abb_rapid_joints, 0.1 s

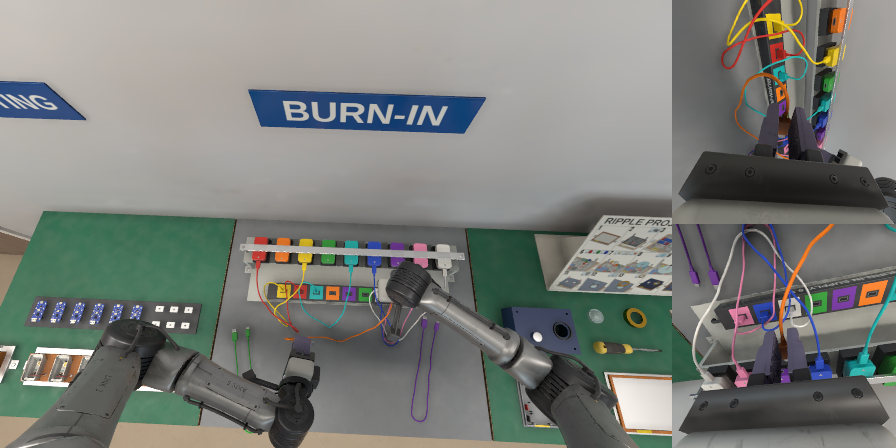R joints 11 32 -53 112 28 -92 59, 317 -150 168, 0 0 -100, 5 100 0, 11. L joints 28 27 -117 120 -32 -103 3, 197 84 185, 75 0 -66, 63 -29 72, 15. Torso joints 619. Base. Head 0 69. Camera 216 0 942, 36 0 -93, 0 -100 0
T_ROB_R: MoveAbsJ [11.0,32.0,-52.9,112.2,27.9,-92.0,58.6], vmax, fine, tool0;
T_ROB_R: g_MoveTo 11.4;
T_ROB_L: MoveAbsJ [27.5,27.3,-117.4,119.7,-32.3,-103.1,3.4], vmax, fine, tool0;
T_ROB_L: g_MoveTo 15.0;
Set_torso [619.1];
Set_base [0.0,0.0,0.0];
Set_head [-0.1,68.7];

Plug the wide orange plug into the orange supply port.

T_ROB_R: MoveAbsJ [11.2,30.7,-53.6,109.8,27.0,-90.7,58.2], vmax, fine, tool0;
T_ROB_R: g_MoveTo 0.4;
T_ROB_L: MoveAbsJ [24.1,25.0,-115.9,116.8,-41.5,-105.0,-14.3], vmax, fine, tool0;
T_ROB_L: g_MoveTo 0.0;
